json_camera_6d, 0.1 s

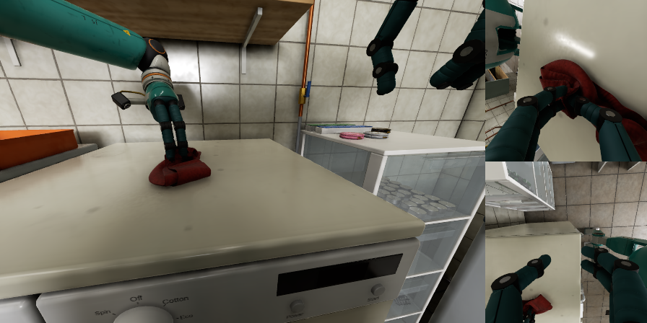R 191 -94 177, 0 95 31, 17 30 -94, 45, tips 0 -32 146, 12 31 147, -12 30 146. L -130 -17 316, 32 92 -20, -44 34 83, 0, tips 0 9 145, 12 -5 146, -12 -5 147. Base. Head -10 18. Camera 119, 0 -95 -31
{"right": {"position": [0.191, -0.094, 0.177], "rotation": [0.986, -0.054, 0.158, 0.167, 0.301, -0.939], "gripper": 0.045, "thumb": [0.000, -0.032, 0.146], "index": [0.012, 0.031, 0.147], "middle": [-0.012, 0.030, 0.146]}, "left": {"position": [-0.130, -0.017, 0.316], "rotation": [-0.838, 0.180, -0.516, -0.439, 0.339, 0.832], "gripper": 0.000, "thumb": [0.000, 0.009, 0.145], "index": [0.012, -0.005, 0.146], "middle": [-0.012, -0.005, 0.147]}, "base": [0.000, 0.000, 0.000], "head": [-0.173, 0.313]}

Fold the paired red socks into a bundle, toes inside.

{"right": {"position": [0.191, -0.094, 0.177], "rotation": [0.986, -0.054, 0.157, 0.167, 0.301, -0.939], "gripper": 0.045, "thumb": [0.000, -0.032, 0.146], "index": [0.012, 0.030, 0.147], "middle": [-0.012, 0.030, 0.146]}, "left": {"position": [-0.130, -0.017, 0.315], "rotation": [-0.838, 0.181, -0.516, -0.439, 0.339, 0.832], "gripper": 0.034, "thumb": [0.000, 0.029, 0.146], "index": [0.012, -0.027, 0.146], "middle": [-0.012, -0.027, 0.147]}, "base": [0.000, 0.000, 0.000], "head": [-0.173, 0.313]}
